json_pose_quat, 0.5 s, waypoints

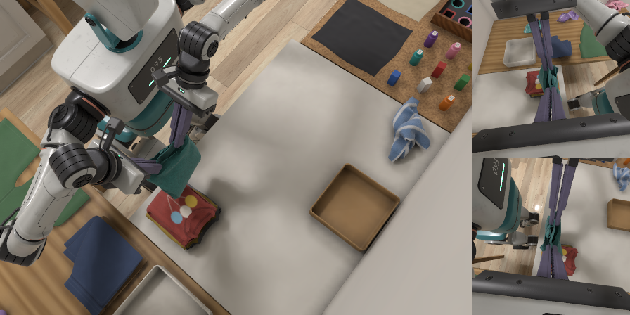R 307 -231 252, 4 38 -93, 99 -12 0, 3. L 316 -147 253, -6 -57 -82, -99 11 0, 4. Base. Camera 692 -330 1065, -26 25 -93, 85 52 -10
{"right": {"position": [0.307, -0.231, 0.252], "rotation": [0.129, -0.735, -0.650, -0.144], "gripper": 0.003}, "left": {"position": [0.316, -0.147, 0.253], "rotation": [0.224, 0.636, -0.711, 0.199], "gripper": 0.004}, "base": [0.000, 0.000, 0.000]}

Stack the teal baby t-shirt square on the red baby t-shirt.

{"right": {"position": [0.277, -0.302, 0.235], "rotation": [0.129, -0.728, -0.659, -0.138], "gripper": 0.000}, "left": {"position": [0.284, -0.219, 0.237], "rotation": [0.222, 0.643, -0.705, 0.201], "gripper": 0.002}}
